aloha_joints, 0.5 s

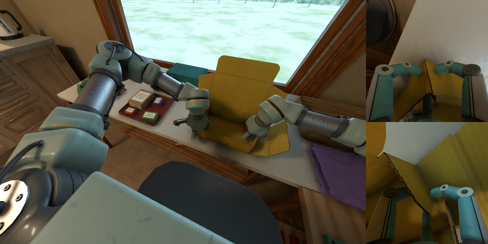R joints 87 31 -98 102 -139 92 20, 560 -135 17, 30 -1 -95, -85 -46 -26, 10, tips 0 -13 132, 13 9 132, -9 4 132. L joints 101 29 -115 118 -127 80 132, 468 113 24, 21 -1 -98, 45 89 9, 31, tips 0 24 131, 18 -11 131, -21 -12 132. Torso joints 257. Base. Head 23 49. Camera 99 31 520, 60 26 -75, 39 -92 0
[1.757, 0.509, -2.005, 2.053, -2.210, 1.395, 2.297, 0.22, 0.000, 0.024, 0.131, 0.018, -0.011, 0.131, -0.021, -0.012, 0.132, 1.515, 0.548, -1.706, 1.776, -2.428, 1.598, 0.344, 0.07, 0.000, -0.013, 0.132, 0.013, 0.009, 0.132, -0.009, 0.004, 0.132, 0.257, 0.000, 0.000, 0.000, 0.401, 0.848]

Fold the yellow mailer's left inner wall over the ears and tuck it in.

[1.757, 0.508, -2.005, 2.054, -2.210, 1.396, 2.297, 0.20, 0.000, 0.024, 0.130, 0.019, -0.011, 0.130, -0.019, -0.010, 0.130, 1.641, 0.567, -1.675, 1.842, -2.348, 1.700, 0.312, 0.21, 0.000, -0.023, 0.132, 0.020, 0.012, 0.133, -0.019, 0.011, 0.133, 0.257, 0.000, 0.000, 0.000, 0.400, 0.848]
